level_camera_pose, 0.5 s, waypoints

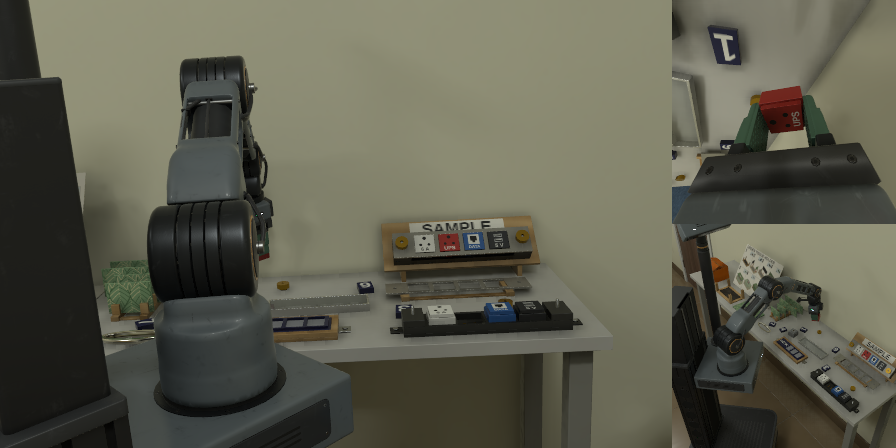R -195 363 1338, 1 98 18, -55 -15 83, 44. Base. Camera 458, -2 24 97, 100 6 0
R451591585501598518445485583044 B500500500

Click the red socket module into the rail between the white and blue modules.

R480586565508590543403497525034
